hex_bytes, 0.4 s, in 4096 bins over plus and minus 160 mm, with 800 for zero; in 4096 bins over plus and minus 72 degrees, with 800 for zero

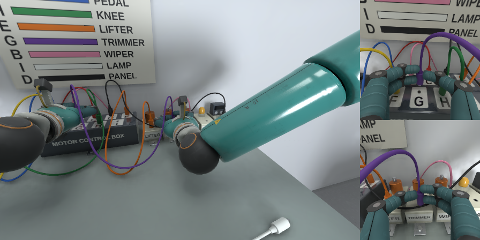R -24 188 434, -25 11 96, 97 0 25, 6, tips 0 -13 130, 12 8 131, -12 12 131. L -291 144 389, -26 14 96, 97 1 26, 6, tips 0 13 129, 12 -9 130, -12 -12 131. Base. Head -7 25. Camera 1063, 0 42 91, 100 0 0

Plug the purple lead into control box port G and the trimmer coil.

7F87CC875800800800FFF8008008008008008008008008007A67FA7F080180580EFFF800800800800800800800800800800800800800800
